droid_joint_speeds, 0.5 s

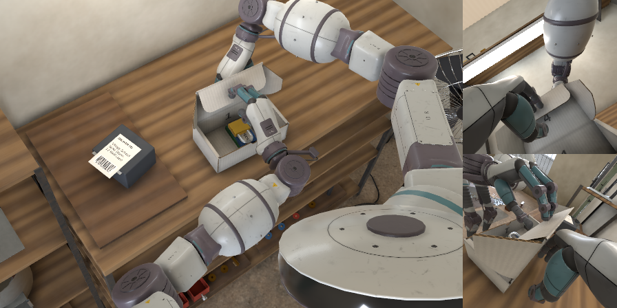R joints 81 52 -76 61 117 -83 -90, 714 -424 927, -9 -1 -100, -8 100 0, 71, tips 22 12 153, 30 103 155, 6 104 154. L joints 61 -4 -90 88 -50 -81 89, 634 -366 1011, 86 -15 -49, -48 9 -87, 38, tips 21 -30 153, 30 -88 155, 6 -88 154. Torso joints 539. Base. Camera 26 310 2158, 37 -40 -84, -68 -74 5

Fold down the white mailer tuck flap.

[0.00, 0.00, 0.00, 0.01, 0.00, 0.00, 0.00, 0.41, 0.000, 0.000, 0.000, 0.000, 0.000, 0.000, 0.000, 0.000, 0.000, 0.02, -0.02, 0.01, -0.10, 0.01, 0.06, 0.06, 0.71, 0.000, 0.000, 0.000, 0.000, 0.005, -0.002, 0.000, 0.002, 0.000, 0.000, 0.000, 0.000, 0.000]
